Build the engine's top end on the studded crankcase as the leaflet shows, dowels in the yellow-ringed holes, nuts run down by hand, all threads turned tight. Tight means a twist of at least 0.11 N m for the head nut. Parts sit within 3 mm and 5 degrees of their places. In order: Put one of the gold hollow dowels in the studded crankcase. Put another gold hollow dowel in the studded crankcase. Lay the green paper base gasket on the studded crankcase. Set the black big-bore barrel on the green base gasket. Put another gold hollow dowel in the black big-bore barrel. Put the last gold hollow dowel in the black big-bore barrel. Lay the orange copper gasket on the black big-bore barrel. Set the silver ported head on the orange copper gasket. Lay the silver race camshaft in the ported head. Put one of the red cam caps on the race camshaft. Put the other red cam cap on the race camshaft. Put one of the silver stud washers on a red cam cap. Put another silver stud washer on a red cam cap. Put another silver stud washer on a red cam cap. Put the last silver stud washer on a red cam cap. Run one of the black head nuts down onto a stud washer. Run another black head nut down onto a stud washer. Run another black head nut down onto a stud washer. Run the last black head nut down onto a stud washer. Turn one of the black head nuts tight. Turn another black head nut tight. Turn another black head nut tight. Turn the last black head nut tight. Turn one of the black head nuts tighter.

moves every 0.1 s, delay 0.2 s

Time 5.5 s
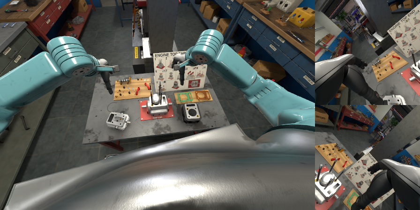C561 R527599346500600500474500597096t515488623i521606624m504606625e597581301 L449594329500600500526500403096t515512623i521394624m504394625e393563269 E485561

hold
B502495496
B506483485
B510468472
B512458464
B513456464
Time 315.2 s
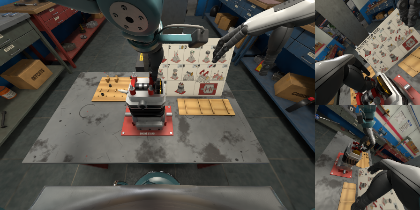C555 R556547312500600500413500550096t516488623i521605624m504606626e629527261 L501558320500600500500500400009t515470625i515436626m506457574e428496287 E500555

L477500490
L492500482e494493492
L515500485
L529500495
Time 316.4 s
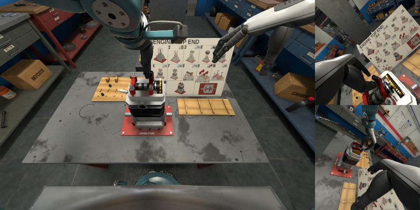C555 R556546312500600500413500550096t516488623i521605624m504606626e629527261 L493558319501600500500500400009t515471625i515437625m506457574e421496285 E500555

L524500510
L508500519i501507499
L485500515i500502500e486504499
L471501505e473501493
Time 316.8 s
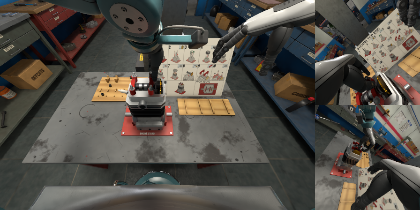C555 R556547312500600500413500550096t516488623i521605624m504606626e629527261 L501559318500600500500500400010t515470625i515434625m506457574e428496287 E500555

L478500495
L492500492t493495499
L507500493t498498499
L513500497t500499500
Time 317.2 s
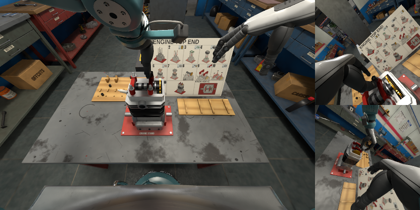C555 R556546312500600500413500550096t516488623i521605624m504606626e629527261 L493559321501600500500500400010t515471625i515436626m506457574e422496285 E500555

L509500500
L503500500t501501500
hold
hold
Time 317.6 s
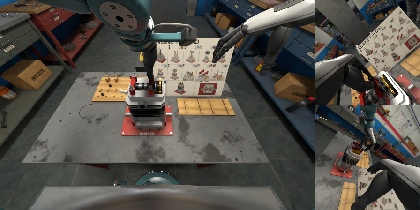C555 R556547312500600500413500550096t516488623i521605624m504606626e629527261 L497559319500600500500500400008t515470625i515436626m506457574e425496286 E500555

hold
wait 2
L501500501500502500500
L501500501500511500500
L500500501500521500500
